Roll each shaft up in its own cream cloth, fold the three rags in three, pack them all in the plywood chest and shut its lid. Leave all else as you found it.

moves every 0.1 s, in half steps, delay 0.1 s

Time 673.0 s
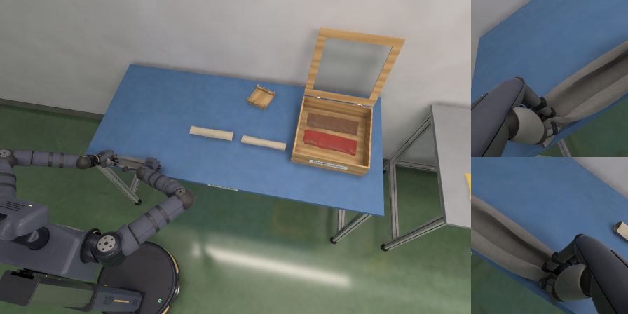C562 R367869427484599503510499599000t516539625i523552626m504550624r488548622l472549609e434794356 L315869438516599496470501405000t515463626i521449626m504449626r487453622l473451609e234779400

R503504500501502498500 L497504500
R504492501508502499500 L496492502507500498500m501507497
R503478502515500497500 L498478503515500497500
R504470505522500494500e511496489 L499470507524500496500
R502468507525500494500 L501468508526500495500
R503470510526500495500 L501470508525498494500
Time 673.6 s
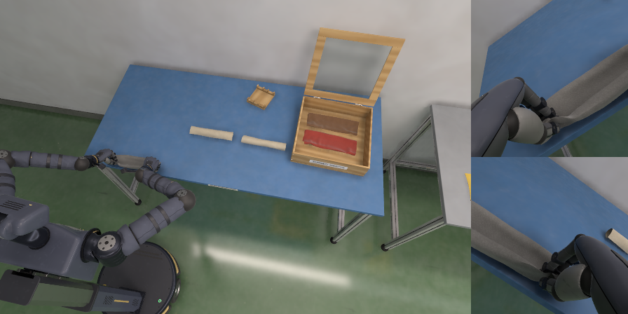C562 R367864429487598515510486598000t516540624i523552626m504550624r488547622l472549609e436794354 L315864439518598509470514406000t514463626i520450625m504449626r487453622l473451609e229782398

R503472512526500495500 L501472511525498494500e489512494
R505472514525500494500 L503472515525500494500e491508495
R505472514525500494500 L503474515525502494500
R505474514522502494500 L502474514522500494500
R502476514521500496500 L503476512519500495500t503476491
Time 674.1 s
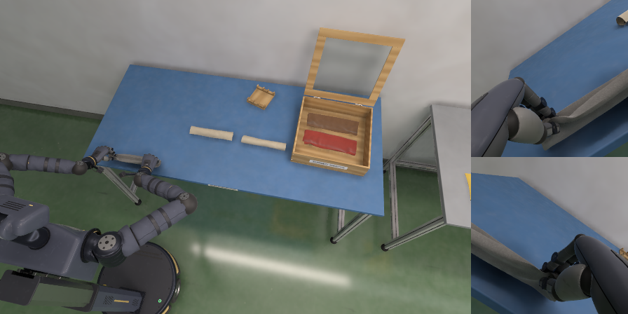C562 R368857432490593536509465593000t516540624i523552626m504550624r488547622l472549609e437797351 L316857443523593530472535411000t514463626i520450625m504449626r487453622l473451609e227784396

R501486508512500497500 L501484508512500497500
R502496501
L500500500
hold
hold
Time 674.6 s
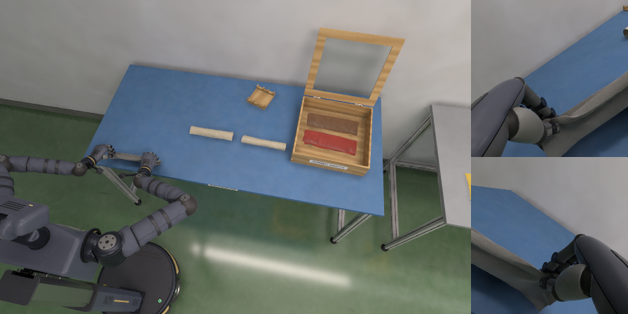C562 R369853435493589545509456589000t516540624i523552626m504550624r488547622l472549609e437798351 L316853445525589538473544415000t514463626i520450625m504449626r487453622l473451609e226786396

hold
hold
R501488506506500499500 L502488504507500498500
R503474510512500497500 L503474510512500497500
R503470510515500497500 L501468511514500498500
R503470510512500497500e502492501 L501468511512500497500e500492500
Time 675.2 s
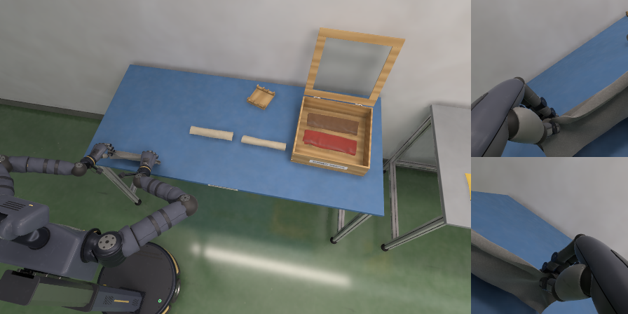C562 R369849437494586551508449586000t516540624i523552626m504550624r488547622l472549609e437799350 L317849447526586544473550418000t514463626i520450625m504449626r487453622l473451609e225786395

R503468510510500497500e503488502 L501468508510500497500e498488499
R502466507508500499500e503488500 L502468504508500499500e497488500
R500468503508500499500 L500466503508500499500e494490498
R502468501507500498500 L500468503507500498500e494490498
R502480501 L500482503
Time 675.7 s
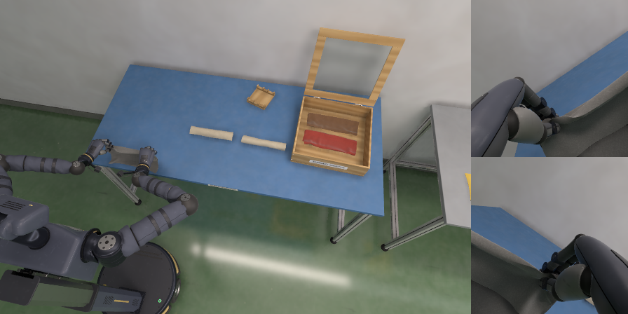C562 R369840438495581558507443582000t516540624i523552626m504550624r488547622l472549609e438796350 L317840449527582551474557422000t514463626i520450625m504449626r487453622l473451609e224783395

hold
L500500500
hold
hold
hold
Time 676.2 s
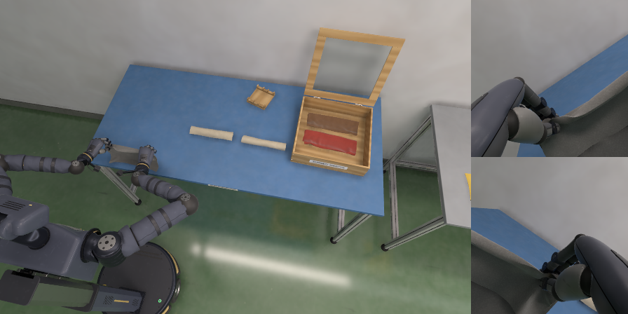C562 R370839439495581558507442581000t516540624i523552626m504550624r488547622l472549609e438795350 L317839449528581551474558422000t514463626i520450625m504449626r487453622l473451609e224783395

hold
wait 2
R500472500 L500472500
R500444500 L500444500
R500430500e504482498 L500430500e491456495
R500432500e507460501 L500432500e494454495
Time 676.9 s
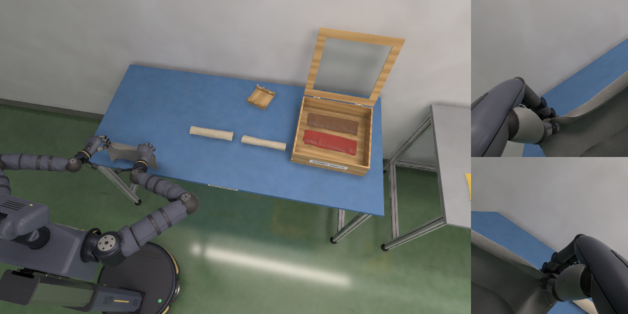C562 R369830439495581558507442581000t516540624i523552626m504550624r488547622l472549609e439792350 L317830450528581551474558422000t514463626i520450625m504449626r487453622l473451609e222777394

R502432501e506450502 L502434501e495458494
R502432501e506456499 L500434503e493460492
R500434500e503464500 L499434502e492460491
R500434500e503464500 L500432500e495458491
R500434500e502464501 L500432500
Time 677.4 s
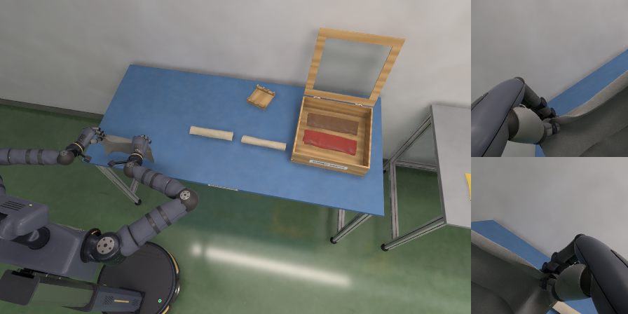C562 R370811439495581558507442581000t516540624i523552626m504550624r488547622l472549609e441780350 L317811450528581551474558422000t514463626i520450625m504449626r487453622l473451609e221766392

R500432503e501464498 L500434500e496478492
R500432503e500464500 L500434500e496466489
R499440502e500468497 L499438502e499458489
R500462500 L500460500
hold
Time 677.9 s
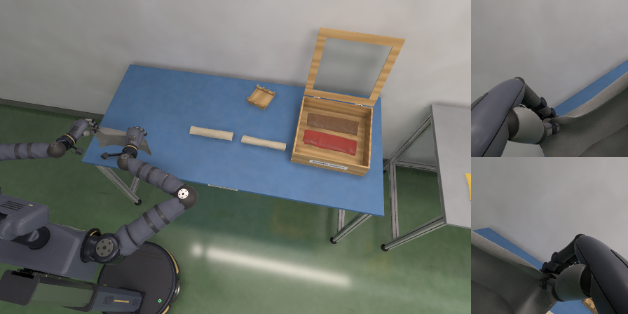C562 R370796439495581558507442582000t516540624i523552626m504550624r488547622l472549609e441772350 L317796450528581551474558422000t514463626i520450625m504449626r487453622l473451609e219757390

hold
L500500503
R500500500
hold
R500498497
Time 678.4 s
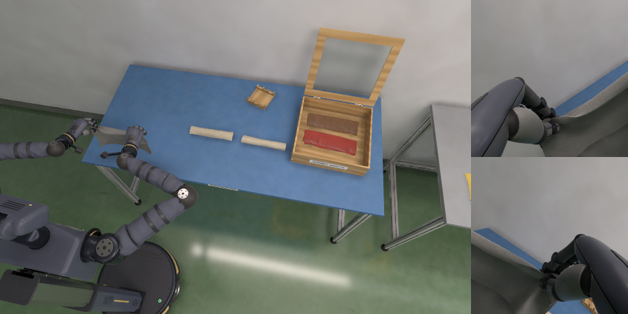C562 R370796440495581558507443582000t516540624i523552626m504550624r488547622l472549609e441772350 L318796450527581551474558422000t514463626i520450625m504449626r487453622l473451609e220757390

hold
R500498500
hold
hold
hold
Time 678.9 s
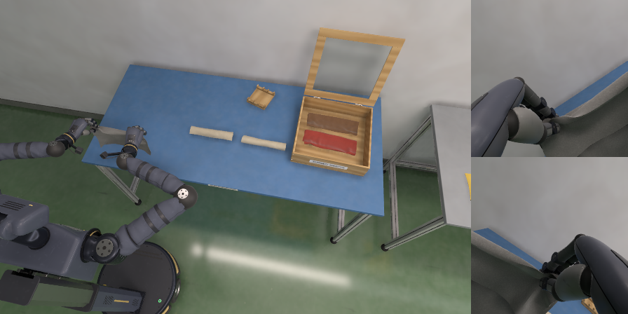C562 R370795440495581558507442582000t516540624i523552626m504550624r488547622l472549609e441772350 L318796450528581551474558422000t514463626i520450625m504449626r487453622l473451609e220757390

hold
hold
hold
hold
hold
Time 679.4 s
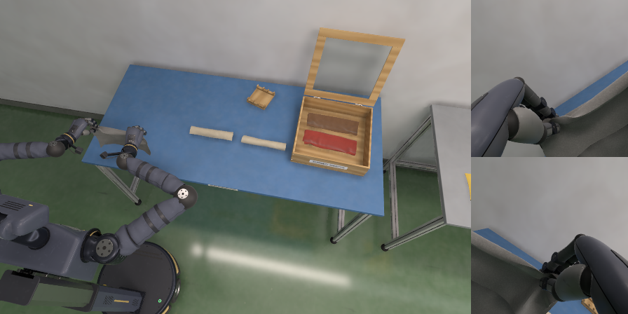C562 R370795440495581558507442581000t516540624i523552626m504550624r488547622l472549609e441772350 L318796450528581551474558422000t514463626i520450625m504449626r487453622l473451609e220757390

hold
hold
hold
B501500498
B503500493
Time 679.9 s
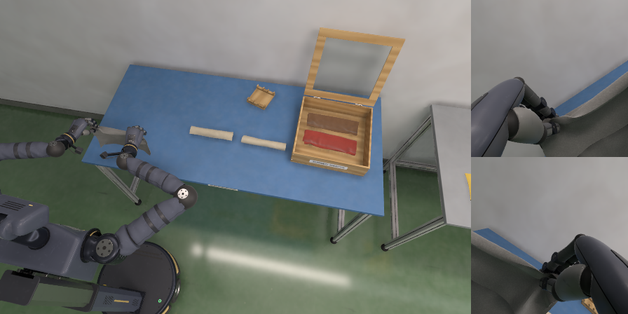C562 R370795439495581558507442581000t516540624i523552626m504550624r488547622l472549609e441772350 L318795450528581551474558422000t514463626i520450625m504449626r487453622l473451609e220757390

B505500486
B507500479
B509500472
R503500500 L503500500 B512500466
R504500498 L503500500 B514499460
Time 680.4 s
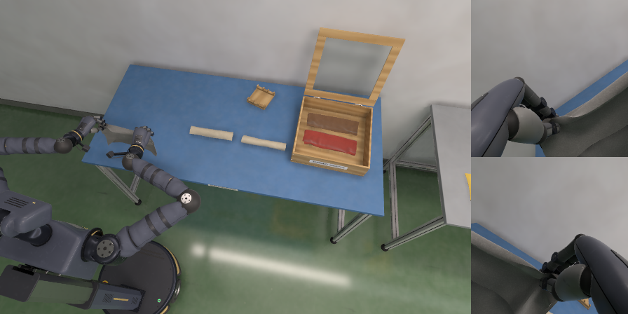C562 R383795438500581558514442581000t516540624i523552626m504550624r488547622l472549609e446772343 L332795454532581549468558425000t514463626i520450625m504449626r487453622l473451609e229757402

B516499454
B517499449
L503500500 B519499445
B521499439
B523499435
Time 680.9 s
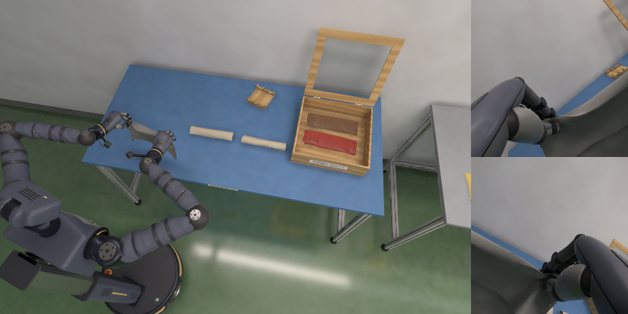C562 R413795431512581557530442576000t516540624i523552626m504550624r488547622l472549609e456772325 L367795457541581541453558433000t514463626i520450625m504449626r487453622l473451609e256757427

R503500500 B525498430
L503500500 B526498427
B526498425
B527498423
B528498420
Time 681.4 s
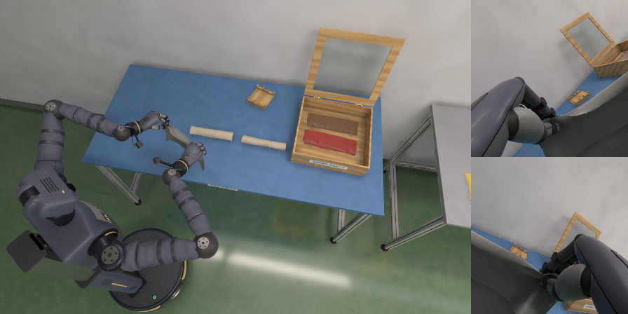C562 R453795412528581551550443565000t516541624i523552626m504550624r488547622l472549609e463772298 L415796449551581528436558449000t514463626i520450625m504449626r487453622l473451609e300757452

B529498418
R501500498 B529498417
L501500498 B529497416
B529497416
B529497418
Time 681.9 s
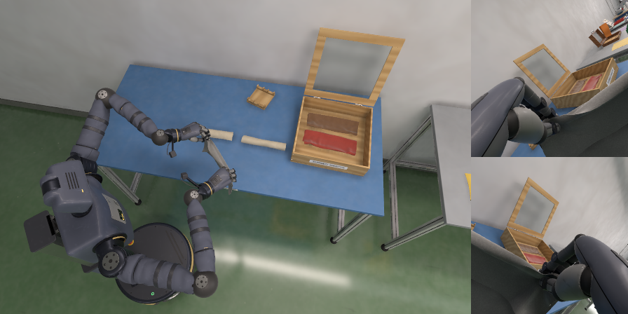C562 R488795377542581540568443545000t515541624i524552626m504551624r488547622l472549609e462772266 L464796425557581510423557472000t514463626i520450625m504449626r487453622l473451609e356757464

B529498421
B528498422
B527498422
B526497424
B525498428
